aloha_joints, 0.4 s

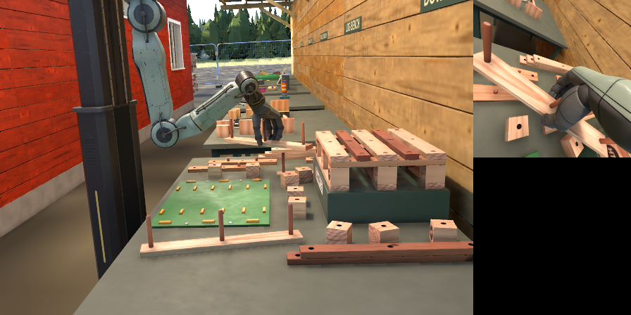R joints -17 -1 126 28 -98 -40, 425 221 140, 1 0 -100, 37 93 1, 44, tips 21 24 149, 28 87 150, 6 86 150, -16 85 145. Torso joints 717. Base. Camera 828 -1412 459, -30 93 -22, 95 29 -5
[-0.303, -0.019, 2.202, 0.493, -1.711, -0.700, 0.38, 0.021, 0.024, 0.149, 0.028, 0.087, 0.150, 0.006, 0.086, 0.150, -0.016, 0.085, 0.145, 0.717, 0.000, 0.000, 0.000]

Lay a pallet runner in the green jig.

[-0.050, -0.130, 2.280, 0.474, -1.676, -0.680, 0.25, 0.022, 0.059, 0.139, 0.027, 0.065, 0.145, 0.006, 0.076, 0.147, -0.016, 0.081, 0.145, 0.717, 0.000, 0.000, 0.000]
